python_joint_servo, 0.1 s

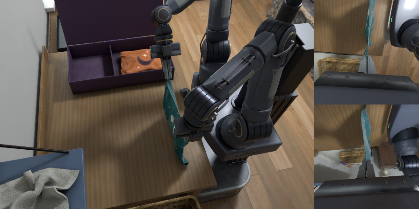R joints -79 -1 -62 116 26 60 94, 327 -41 289, -1 71 -71, -100 0 0, 2. L joints -90 38 -118 106 21 86 -121, 326 235 292, 0 -9 -100, -100 0 0, 2. Torso joints 461. Base. Camera 530 591 1040, -14 -55 -82, -98 21 3
right.servo_j([-1.378, -0.023, -1.082, 2.033, 0.462, 1.040, 1.643])
right.gripper.move(0.002)
left.servo_j([-1.573, 0.671, -2.055, 1.851, 0.358, 1.495, -2.117])
left.gripper.move(0.002)
torso.move(0.461)
base.move(0.000, 0.000, 0.000)

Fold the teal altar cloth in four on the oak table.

right.servo_j([-1.373, -0.013, -1.087, 2.031, 0.472, 1.042, 1.629])
right.gripper.move(0.000)
left.servo_j([-1.570, 0.670, -2.051, 1.852, 0.360, 1.489, -2.116])
left.gripper.move(0.000)
